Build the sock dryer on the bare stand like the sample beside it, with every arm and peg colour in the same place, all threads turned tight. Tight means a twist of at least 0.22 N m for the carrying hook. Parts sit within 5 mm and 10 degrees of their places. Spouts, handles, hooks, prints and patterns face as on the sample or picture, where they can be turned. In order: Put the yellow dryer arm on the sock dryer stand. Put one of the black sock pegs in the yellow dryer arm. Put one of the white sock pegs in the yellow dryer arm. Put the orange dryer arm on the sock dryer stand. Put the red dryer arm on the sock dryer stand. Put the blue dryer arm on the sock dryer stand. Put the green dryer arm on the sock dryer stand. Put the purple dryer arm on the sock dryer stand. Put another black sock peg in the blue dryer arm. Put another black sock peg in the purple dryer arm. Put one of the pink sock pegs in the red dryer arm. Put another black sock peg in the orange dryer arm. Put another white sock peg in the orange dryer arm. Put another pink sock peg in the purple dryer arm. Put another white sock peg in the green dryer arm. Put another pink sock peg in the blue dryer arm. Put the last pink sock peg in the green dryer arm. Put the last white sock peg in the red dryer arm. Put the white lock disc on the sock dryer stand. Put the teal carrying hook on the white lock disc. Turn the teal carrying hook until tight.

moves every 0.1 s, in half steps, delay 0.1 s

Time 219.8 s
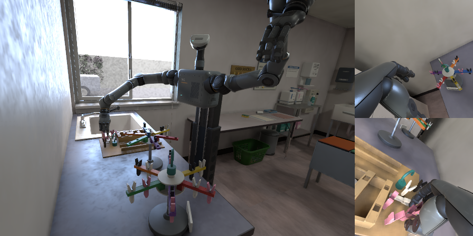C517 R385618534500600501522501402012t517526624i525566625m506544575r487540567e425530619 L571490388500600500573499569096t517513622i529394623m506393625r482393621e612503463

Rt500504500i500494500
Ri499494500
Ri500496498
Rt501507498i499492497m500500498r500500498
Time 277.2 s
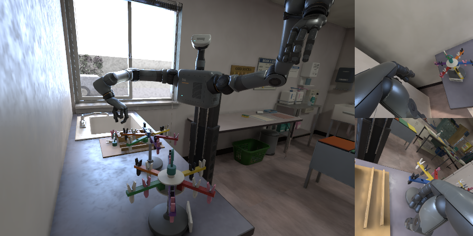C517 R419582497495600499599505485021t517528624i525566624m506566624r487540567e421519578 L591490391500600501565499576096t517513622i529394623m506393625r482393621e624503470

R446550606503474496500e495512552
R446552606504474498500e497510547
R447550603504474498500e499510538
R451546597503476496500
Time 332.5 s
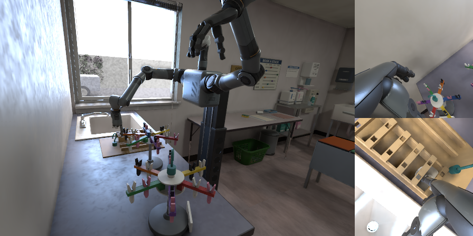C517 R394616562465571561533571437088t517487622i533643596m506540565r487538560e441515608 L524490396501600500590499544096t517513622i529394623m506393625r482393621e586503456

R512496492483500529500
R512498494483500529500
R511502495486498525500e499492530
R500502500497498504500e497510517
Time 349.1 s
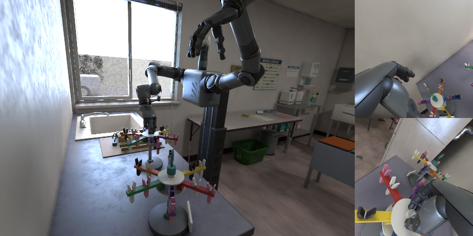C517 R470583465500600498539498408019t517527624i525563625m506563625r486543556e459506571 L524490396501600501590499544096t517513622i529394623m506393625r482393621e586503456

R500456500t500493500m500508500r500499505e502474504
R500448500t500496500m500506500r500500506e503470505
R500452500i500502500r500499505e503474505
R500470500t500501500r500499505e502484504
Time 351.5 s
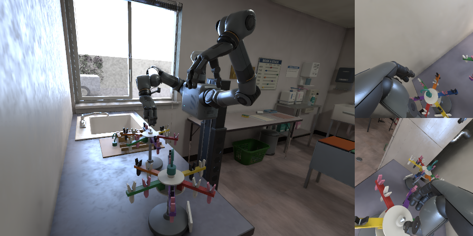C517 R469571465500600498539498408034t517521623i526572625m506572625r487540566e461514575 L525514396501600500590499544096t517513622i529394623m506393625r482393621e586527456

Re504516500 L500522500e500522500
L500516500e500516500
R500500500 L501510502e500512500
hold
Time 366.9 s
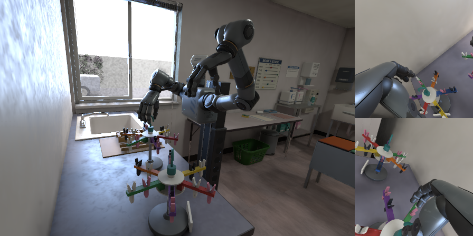C517 R471564456500600501462501408053t516512623i527581625m506581625r484581621e466526568 L525520396501600500590499544096t517513622i529394623m506393625r482393621e586533456

R469500478498490501500
R461502493500490500500t500504500e503504496
R463500510500488500500
R468498525498488501500t498503500
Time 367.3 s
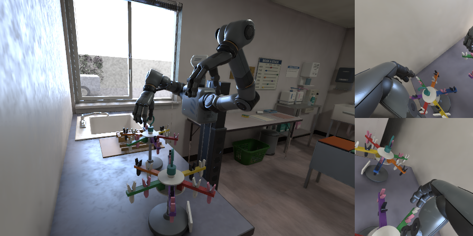C517 R465564452500600501470501405052t519512624i527581625m506581625r484581621e469528564 L525520396501600501590499544096t517513622i529394623m506393625r482393621e586533456

R483500538500488500500
R498502544500488500500t497499500
R516500541500488500500t498497500 L500498504
R533500530500488500500t499496500
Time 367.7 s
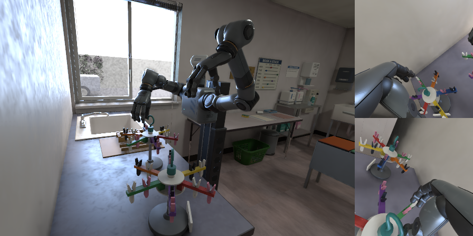C517 R462564459499600501478500402048t516517623i527581625m506581625r484581621e462528571 L524520396501600501590499544096t517513622i529394623m506393625r482393621e586533456

R545498513500488500500t500495500
R547500496502488499500t501495500 L504500500
R544500480502488499500t502495500
R531500468499488498500t503497501 L504500498
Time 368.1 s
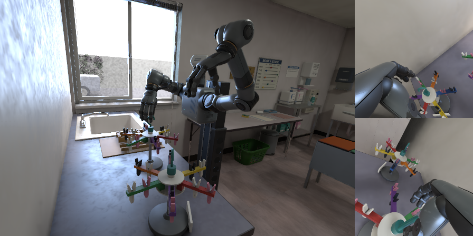C517 R471564461499600501488501401053t514511623i527581625m506581625r484581621e460528573 L524520396501600500590499544096t517513622i529394623m506393625r482393621e586533456

R515500459499488498500t504500501
R497500459500490500500t504503501
R481500467500490500500t503506500
R469500478498488501500t501507500
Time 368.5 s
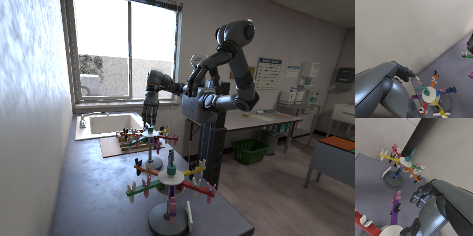C517 R473564453500600501497501400058t518507624i527581625m506581625r484581621e467530566 L525520396501600500590499544096t517513622i529394623m506393625r482393621e586533456

R460500496498488501500t499507500 L496500502
R460500514500490500500t498505500e488500513 L495500503
R468500530500490500500t497503499
R481500541500488500500t496500499
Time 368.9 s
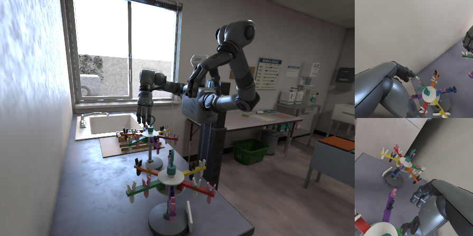C517 R466564452500600501505501400048t520516624i527581625m506581625r484581621e469531564 L525521396501600501590499545096t517513622i529394623m506393625r482393621e586533456

R500500545500488500500t496497499
R516500541500488500500t497494500
R532500528500488500500t499493500
R544500516500488500500t501494501 L503498501
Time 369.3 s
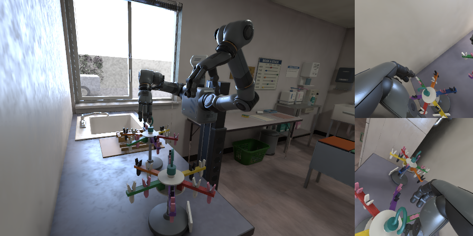C517 R467564461499600500514500401048t514516623i527581625m506581625r484581621e460532571 L524520396501600501590499544096t517513622i529394623m506393625r482393621e586533456

R546500497500488500500t502495501
R544498480500488500500t503497501
R532498466500488500500t504500500 L504500498
R516500461500488500500t504502500 L504500498
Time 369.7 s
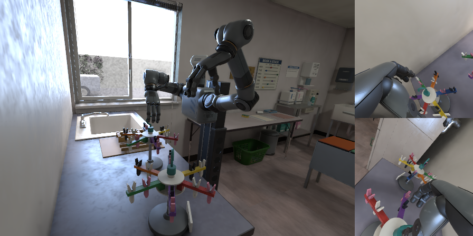C517 R476564459499600500524500403057t515508624i527581625m506581625r484581621e461532570 L524520396501600500590499544096t517513622i529394623m506393625r482393621e586533456

R496500462500490500500t503505500
R481500467500490500500t502506500
R468500481500488500500t500507500e544492473
R461500498500488500500t498506500
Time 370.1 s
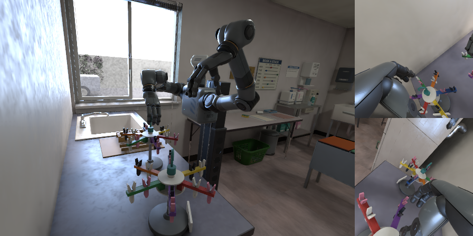C517 R475564452500600501532501405054t520511624i527581625m506581625r484581621e471533561 L525520396501600500590499544096t517513622i529394623m506393625r482393621e586533456

R459500516498488501500 L495500503
R466500531500488500500t496501500e468496525
R481500541500490500500t496497500e450494539
R497502547500490500500t496494500
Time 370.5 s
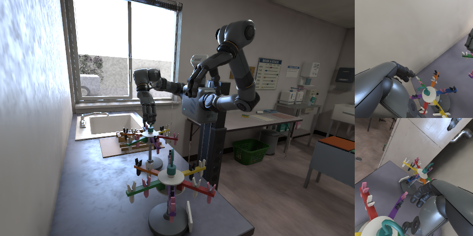C517 R468563455499600500541500409045t518519623i527581625m506581625r484581621e472532561 L525520396500600501590499545096t517513622i529394623m506393625r482393621e586533456

R516502544500488500500t498492500
R533502535502488499500t500491500
R545500518502488499500t502492500 L503498501
R546500501500488500500t503495500
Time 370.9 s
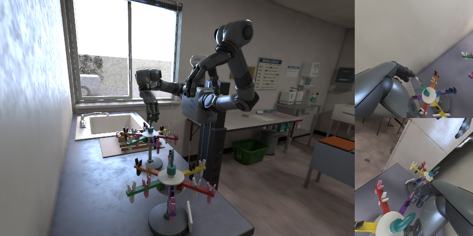C517 R472564463499600500549501413052t513512623i527581625m506581625r484581621e462532569 L524520396501600501590499544096t517513622i529394623m506393625r482393621e586533456

R541500488500490500500t505498501 L506500499
R529500483502494499500t505502501
R518500486502496499500t504505501
Rt503508501
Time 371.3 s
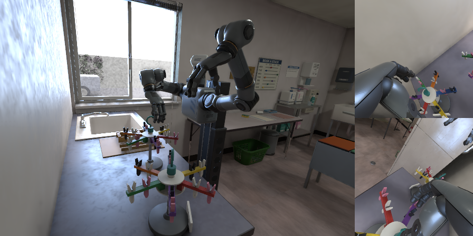C517 R479564460499600501554501416060t517504623i527581625m506581625r484581621e465532566 L525520396501600500590499544096t517513622i529394623m506393625r482393621e585533456

R495500512t502509500
R483500524t501510500
R456500525t500506500e476500523 L498498501
R439500518t498501500e487498518
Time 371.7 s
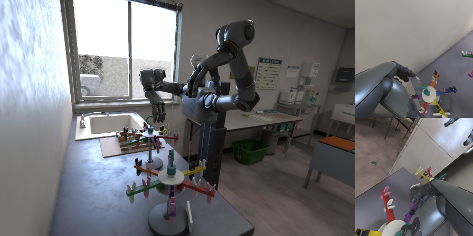C517 R477564463499600501555501416051t519514624i527581625m506581625r484581621e463533568 L525520396501600501590499544096t517513622i529394623m506393625r482393621e586533456

R455498509t498498500 L496500502
L498500501
hold
R503500501
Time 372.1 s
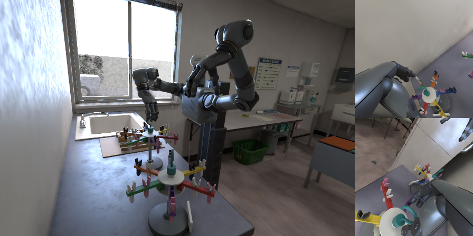C517 R469564465500600501555501416051t517513624i527581625m506581625r484581621e462533570 L524520396501600501590499544096t517513622i529394623m506393625r482393621e586533456

hold
R498504501t500503500i500497500m500497500r500497500
R498520501499500498500t500505500i500495500m500495500r500495500
R501540502i500495500m500495500r500495500
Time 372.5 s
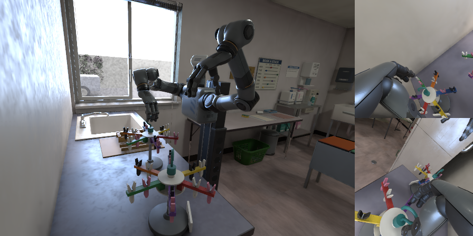C517 R469565465499600501555501416049t517514624i526579625m506580625r485579621e461533570 L524520396501600500590499544096t517513622i529394623m506393625r482393621e586533456

R501552502t500504500i500496500m500495500r500496500
R501556502t500503499i500497499m500499500
R499548503t500511498i499493498m500497499
R500534500t500501500i500498500m500499500
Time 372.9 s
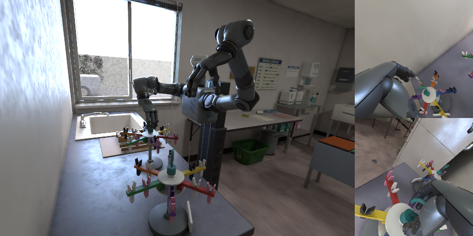C517 R470576465500600501555501416039t517519623i526574625m506575625r485575621e459538571 L524520396501600501590499544096t517513622i529394623m506393625r482393621e586533456

R500516500t500506500i500496500m500497500
Rt500496501i500503501m500500501
hold
Rm500501500
